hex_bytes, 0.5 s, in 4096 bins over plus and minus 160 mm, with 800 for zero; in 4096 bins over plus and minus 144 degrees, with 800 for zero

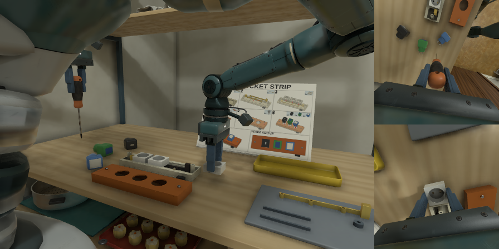R 77 228 584, 0 100 0, -45 0 -90, 45. L -352 36 730, 2 100 0, -40 0 -92, 33. Base. Camera 281, 0 20 98, 100 -1 0

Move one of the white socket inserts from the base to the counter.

829801970800800800AEB800800800800800800FFF800800800
